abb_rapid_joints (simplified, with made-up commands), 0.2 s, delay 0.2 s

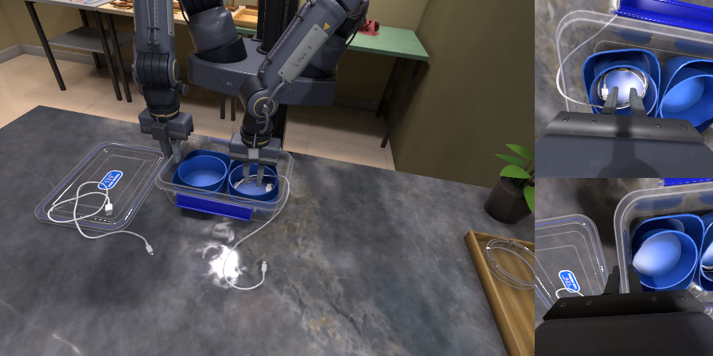R joints -20 55 -21 107 -5 22 11, 439 -150 81, 0 1 -100, 0 100 1, 14. L joints -7 63 9 100 -54 35 -115, 446 62 61, 0 0 -100, 7 -100 0, 20. Torso joints 580. Base. Camera 982 162 560, -74 -9 -67, -19 98 8
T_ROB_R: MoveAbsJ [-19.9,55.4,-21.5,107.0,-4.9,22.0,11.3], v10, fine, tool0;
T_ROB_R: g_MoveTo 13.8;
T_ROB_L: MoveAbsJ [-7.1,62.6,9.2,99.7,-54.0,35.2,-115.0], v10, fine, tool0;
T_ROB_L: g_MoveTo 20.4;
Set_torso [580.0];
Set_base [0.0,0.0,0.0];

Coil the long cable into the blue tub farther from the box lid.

T_ROB_R: MoveAbsJ [-20.2,55.6,-21.7,107.0,-4.9,22.0,11.6], v10, fine, tool0;
T_ROB_R: g_MoveTo 0.0;
T_ROB_L: MoveAbsJ [-8.5,67.9,5.3,98.9,-57.6,29.5,-110.9], v150, fine, tool0;
Set_base [0.2,0.0,0.0];
